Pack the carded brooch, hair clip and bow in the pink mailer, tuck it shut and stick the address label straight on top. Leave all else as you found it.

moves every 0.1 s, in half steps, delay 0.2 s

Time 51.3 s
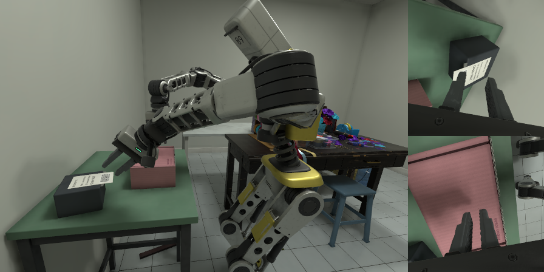C515 R457562434504600500599496516012e491494495 L437563369425566506435429473030e528504320

R428478546500500508500
R458486528
R487496509500500502500
hold
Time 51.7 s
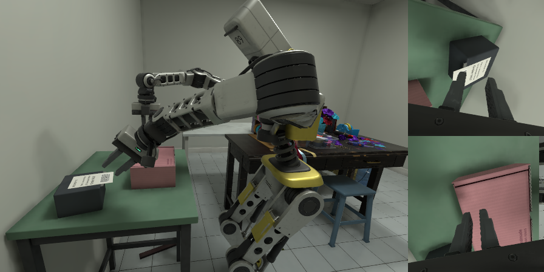C515 R439556446498600500599502516012e491495497 L436563369425566506435429473030e528504320

hold
L494516525
L487532552
L483542566
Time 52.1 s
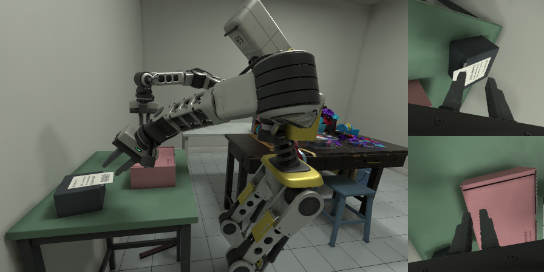C515 R437555447497600499599503516012e491495497 L436563369425566506435429472030e528504320

L480542561
L473540541e457514539
L468534519
L472526505
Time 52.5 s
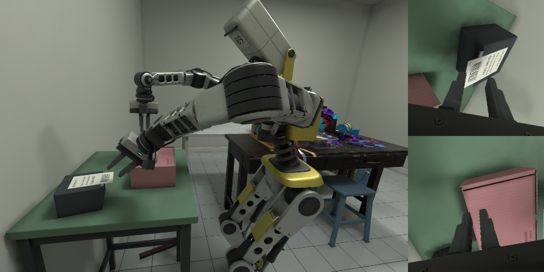C515 R437555447497600500599503516012e491495497 L433571381425566505435429472030e518508328

L479520501
L487510501
hold
hold
